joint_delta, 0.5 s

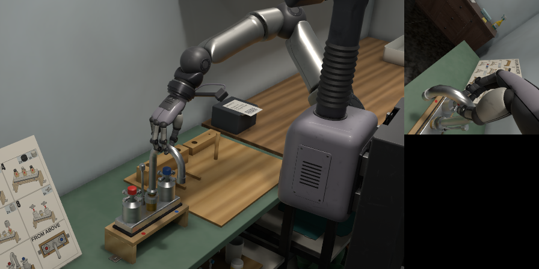R joints 132 30 66 115 -51 -39 -9, 379 91 272, -1 0 -100, 19 98 0, 13, tips 12 26 104, 21 50 106, 6 52 105, -8 37 47. Torso joints 772. Base. Camera -258 1155 928, 41 -79 -45, -87 -49 7

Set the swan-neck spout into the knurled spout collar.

R498499494506494509503488t501504499i499497500m500497499r500500500
